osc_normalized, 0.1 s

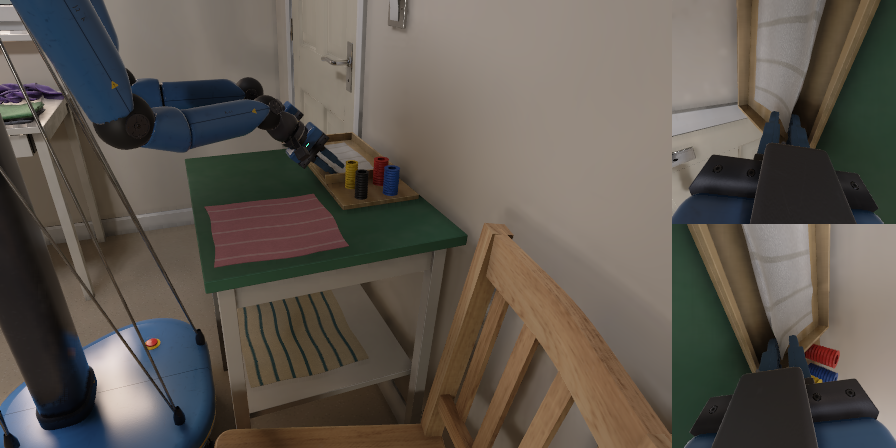R 612 -5 837, 74 0 -67, 67 1 74, 16. L 613 217 835, 74 0 -67, -67 0 -74, 16. Base. Camera 258 -992 1251, 30 82 -48, 94 -33 1

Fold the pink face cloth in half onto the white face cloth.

[-0.023, 0.001, 0.017, 0.000, 0.000, 0.000, 0.66, -0.023, -0.001, 0.018, 0.000, 0.000, 0.000, 0.66, 0.000, 0.000, 0.000]
